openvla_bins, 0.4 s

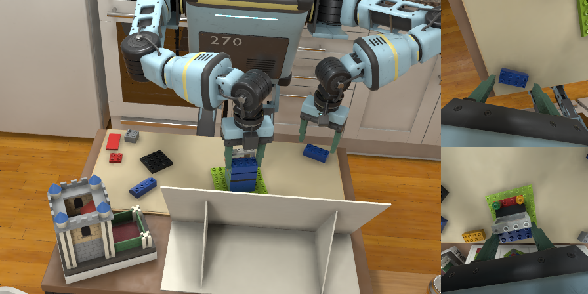R 55 36 1270, -6 76 65, 98 -7 17, 62. L 259 -13 1412, -6 76 64, -88 -34 32, 78. Base. Camera 956, 5 -76 -65

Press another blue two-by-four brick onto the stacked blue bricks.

127 139 137 128 128 128 122 128 128 128 128 128 128 180 128 128 128
